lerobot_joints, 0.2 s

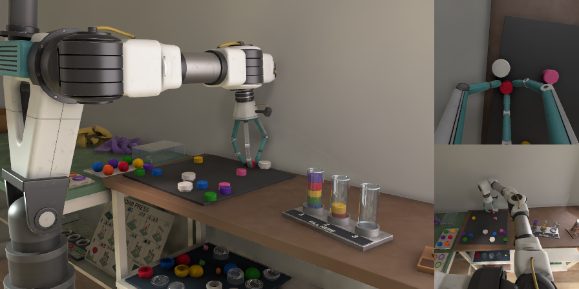R joints 95 -1 -95 38 -92 83 58, 721 78 23, 10 -3 -99, -94 31 -10, 28, tips 0 -21 199, 17 10 199, -17 10 200. Torso joints 270. Base. Camera -293 -916 388, 64 73 -21, 75 -66 0
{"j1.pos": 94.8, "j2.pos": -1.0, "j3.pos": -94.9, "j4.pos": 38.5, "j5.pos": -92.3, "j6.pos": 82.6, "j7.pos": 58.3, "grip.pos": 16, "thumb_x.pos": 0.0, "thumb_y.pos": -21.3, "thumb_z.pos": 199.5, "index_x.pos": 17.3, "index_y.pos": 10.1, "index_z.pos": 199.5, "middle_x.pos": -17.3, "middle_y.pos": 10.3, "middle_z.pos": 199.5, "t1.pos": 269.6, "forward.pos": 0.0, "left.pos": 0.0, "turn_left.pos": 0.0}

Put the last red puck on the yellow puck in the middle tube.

{"j1.pos": 95.5, "j2.pos": -0.6, "j3.pos": -94.7, "j4.pos": 39.4, "j5.pos": -92.1, "j6.pos": 83.3, "j7.pos": 58.6, "grip.pos": 7, "thumb_x.pos": 0.0, "thumb_y.pos": -18.2, "thumb_z.pos": 198.4, "index_x.pos": 12.3, "index_y.pos": 7.1, "index_z.pos": 197.4, "middle_x.pos": -11.3, "middle_y.pos": 6.3, "middle_z.pos": 197.4, "t1.pos": 269.5, "forward.pos": 0.0, "left.pos": -0.2, "turn_left.pos": 0.0}
